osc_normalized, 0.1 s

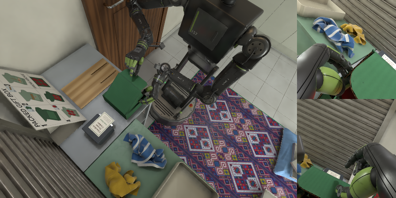R 443 -142 209, 63 39 -67, 68 12 72, 25, tips 15 19 125, 15 75 125, 6 43 74, -10 40 66, -21 39 59. L 479 -49 95, 84 -36 -42, -39 -92 0, 2, tips 17 -41 123, 24 -58 126, 7 -56 124, -10 -43 56, -22 -42 51. Base. Camera 732 170 872, -34 -22 -91, -71 69 10

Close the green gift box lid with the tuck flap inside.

[0.002, 0.014, -0.009, -0.014, -0.008, 0.000, 0.48, 0.000, 0.000, 0.000, 0.000, 0.000, 0.000, 0.000, 0.000, 0.000, 0.000, 0.000, 0.000, 0.000, 0.000, 0.000, 0.000, 0.000, 0.000, 0.000, 0.000, 0.000, 1.00, 0.000, 0.000, 0.000, 0.000, 0.000, 0.000, 0.000, 0.000, 0.000, 0.000, 0.000, 0.000, 0.000, 0.000, 0.000, 0.000, 0.000, 0.000]
